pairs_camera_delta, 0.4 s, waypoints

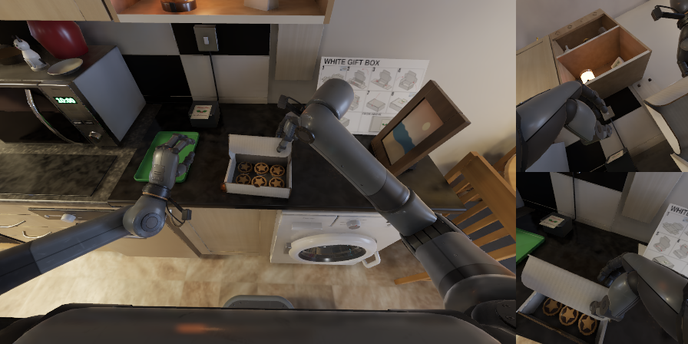R 70 -91 587, -38 65 65, 11 -67 73, 42, tips 17 18 123, 26 77 124, 6 77 124, -13 40 64. L -199 -68 555, 27 -51 82, -3 84 54, 24, tips 17 -27 123, 25 -67 125, 6 -67 125, -13 -41 66. Base. Head 1 52. Camera 589, 0 -61 -79

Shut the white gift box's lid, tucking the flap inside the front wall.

R: position x=-3 y=+13 z=+2 rotation rx=+5.9 ry=+4.0 rz=-3.8 grip=-3 thumb thumb_x=+0 thumb_y=+3 thumb_z=+1 index index_x=+0 index_y=+0 index_z=+0 middle middle_x=+0 middle_y=+0 middle_z=+0 ring ring_x=+0 ring_y=+1 ring_z=-1 | L: position x=+0 y=+0 z=+1 rotation rx=-0.1 ry=+0.0 rz=+0.0 thumb thumb_x=+0 thumb_y=+1 thumb_z=+0 index index_x=+0 index_y=+0 index_z=+0 middle middle_x=+0 middle_y=-1 middle_z=+0 ring ring_x=+0 ring_y=+0 ring_z=+0 | base forward=+0 left=+0 turn_left=+0.0
